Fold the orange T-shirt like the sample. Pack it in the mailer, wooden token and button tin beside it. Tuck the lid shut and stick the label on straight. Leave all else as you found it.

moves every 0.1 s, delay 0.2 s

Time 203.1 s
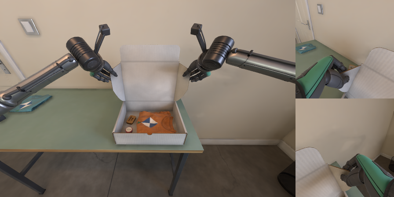C534 R545545370459571558581499558000t514539624i521553625m505553626r487553622l473550609e607528272 L459545371542570557580500440000t515462624i521447625m504448625r487449622l472450609e400547278 E500522

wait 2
Rt501505498i500498499m500498499r500498499 Lt501495499i500502500m500501500r500502499
Rt499500500i499500500m500500501r499500500 Lt499500500i500500501m500500501r500500501
Rt500499500i500501500m500501500r500501500l500501500 Lt500501500i500499500m500499500r500499500l500499500
Rt500498500i500501500m500501500r500502500l500502500 Lt500502499i500498499m500498499r500498500l500498500
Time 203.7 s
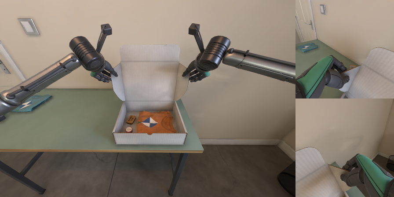C534 R544545370461570559583499556000t514539624i521553625m504553626r487553622l473550609e607528273 L459545370541571558581501442000t516462624i521447625m504448625r487449622l472450609e400547278 E500522

Rt501498500i500502500m500502499r500502500l500503500 Lt500502500i500497500m500498499r500497500l500497500
Rt500497500i500503500m500502499r501502499l500504500 Lt500503500i500497500m500497500r500498499l500496500
Rt501492500i500509500m500508499r501509499l500513500 L501499500t500508500i500491500m500489500r500491499l500487500
Rt501487500i500514500m500513499r501513498l501522500 Lt500514500i500486500m500485500r501480499l500482500
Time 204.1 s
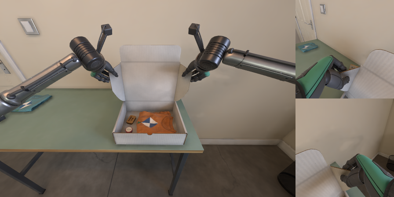C534 R544545370460570559582499557004t514536624i521555625m504556626r486558623l472552609e607528272 L460545370541571557581500442004t515464624i521444625m504445625r487444623l472448609e401547278 E500522

Rt501483500i500517500m500516500r501516498l502523499 Lt500517500i500483500r501480498l501476500
Rt500486500i500515500m500514500r502518498l503522497 Lt500513500i500486500m500486500r501480497l501481499
Rm500510500r501512499l500510499 Lm500491500r500493499l501489500
Rm500505500r500503501l499502500 Li500496500r500500501l500497500
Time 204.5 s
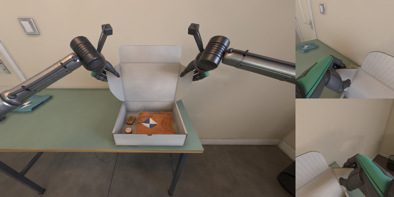C534 R544545370460571559582499557034t515522624i521571625m504570625r487573621l473576609e606528273 L460545371541571557581500441034t515479624i521429625m504430625r488424622l472425609e401547278 E500522

Rr499497501l498497501 Lr500504501l500501500
Rr499496501
Rt501500500
hold
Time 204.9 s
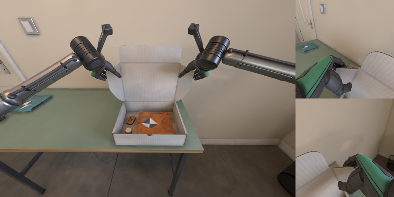C534 R544545370460571559582499557046t514516624i521577625m504577625r488579621l472581609e606528273 L460545371541571557581500442046t515484624i521423625m504423625r488421622l473420609e401547279 E500522

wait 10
R506499496 L495499496
R511498492 L491499492
R507498489e508497491 L494499489
R499499489 L501500489
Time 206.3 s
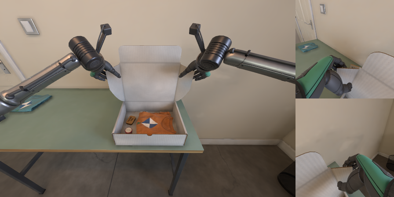C534 R546545368460571559582499557046t515516624i521577625m504577625r487578621l472580609e608528271 L458545369541571557581500442046t515484624i521423625m504423625r488422621l473420609e399547277 E500522

R495499491 L504500490
R495501492 L505501492
R495500492 L506500492
R495500491 L506500491
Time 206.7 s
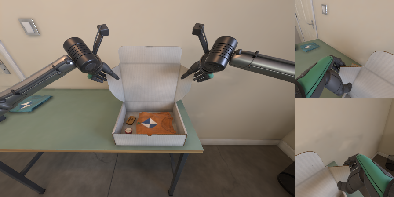C534 R545545365460571559582499557047t515516624i521577625m504578625r487578621l472580609e610528270 L459545365541571557581500442046t515484624i521423625m504422625r488422621l473420609e398547276 E500522

R494499491 L507499490r500501500
R493500491m500498500 L507500491m499502500
R492500492 L508500492
R491500492m500496500r501499500 L508500492m500503500
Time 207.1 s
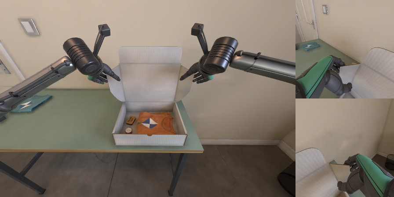C534 R543545361461571559583499556047t515516624i521577625m504580625r487578621l472580609e610528269 L461546362541571557581500442047t515484624i521423625m504421626r487421621l473420609e398548276 E500522

R491500492499499501500 L508500492500501500500m500504499r500501500
R491500492499498501500 L507500493500502500500
R491500493500496500500m500495499 L508500494500504499500m500505499
R490500494500495500500i500498500 L509500495500505499500i500502500
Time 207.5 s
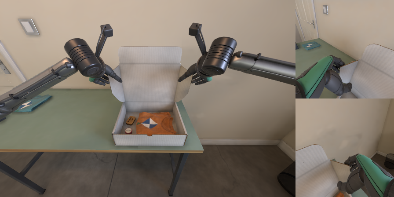C534 R540546358460571558582500557048t515516624i521579625m504579626r488578621l472580609e609527270 L464546359541571557581500441047t515484624i521421625m503421625r487422621l473420609e398548276 E500522

R490500496500493500500i500497500m500495499 L510500496500506500500i500503500m501504500
R490500497500492500500 L510500497500507500500
R492500498500493500500i500496500 L509500498500507500500i500504500
R492500499500494501500 L507500499500506500500i500505500m500501500
